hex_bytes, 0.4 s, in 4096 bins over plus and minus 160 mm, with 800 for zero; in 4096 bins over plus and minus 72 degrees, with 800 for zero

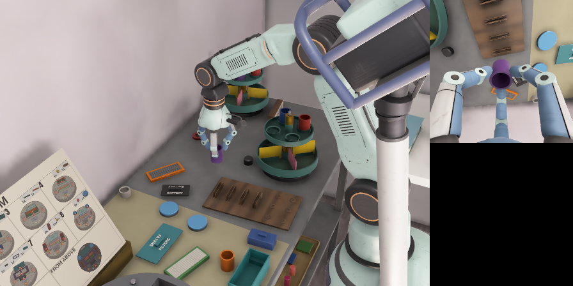R -25 850 1168, 0 100 0, -91 0 -41, 32, tips 0 -25 146, 21 11 146, -20 12 147. Base. Camera 1025, -2 58 81, 100 3 0

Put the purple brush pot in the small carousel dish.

87037F72C8057FC830E1C800800800800800800800800800800800800
